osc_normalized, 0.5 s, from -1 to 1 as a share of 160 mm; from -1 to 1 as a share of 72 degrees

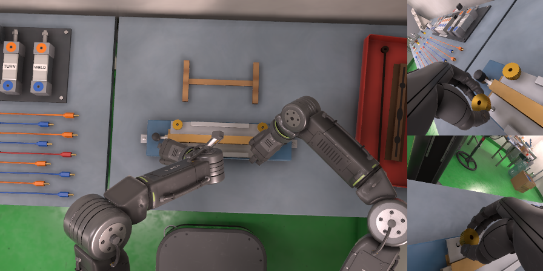R 490 -116 89, 0 -1 -100, -70 71 0, 22, tips 13 23 105, 20 57 105, 6 57 105, -8 36 47, -18 35 42. L 488 116 88, 0 1 -100, -35 -94 -1, 21, tips 13 -21 104, 21 -55 106, 6 -55 105, -8 -36 47, -18 -35 43. Base. Camera 404 35 1240, 11 1 -99, 3 -100 0

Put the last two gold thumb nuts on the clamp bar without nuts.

[0.001, 0.002, -0.048, -0.002, 0.001, 0.002, 0.83, 0.000, 0.000, 0.000, 0.000, 0.000, 0.000, 0.000, 0.000, 0.000, 0.000, 0.000, 0.000, 0.000, 0.000, 0.000, 0.001, 0.002, -0.048, 0.000, 0.000, 0.000, 0.84, 0.000, 0.000, 0.000, 0.000, 0.000, 0.000, 0.000, 0.000, 0.000, 0.000, 0.000, 0.000, 0.000, 0.000, 0.000, 0.000, 0.000, 0.000]
